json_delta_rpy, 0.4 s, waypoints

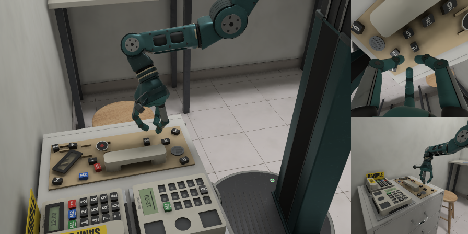R 435 66 58, 0 0 -100, 63 -77 0, 27, tips 0 -22 153, 19 11 152, -19 11 153. Base. Camera 411 914 696, -4 -81 -58, -100 5 0

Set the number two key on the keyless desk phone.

{"arm": {"position": {"x": 19.1, "y": 18.5, "z": -35.1}, "rotation": {"roll": 0.0, "pitch": 0.1, "yaw": 1.4}, "thumb": {"thumb_x": 0.0, "thumb_y": 0.5, "thumb_z": -0.1}, "index": {"index_x": -0.2, "index_y": -0.5, "index_z": 0.3}, "middle": {"middle_x": 0.4, "middle_y": 0.1, "middle_z": 0.0}}}
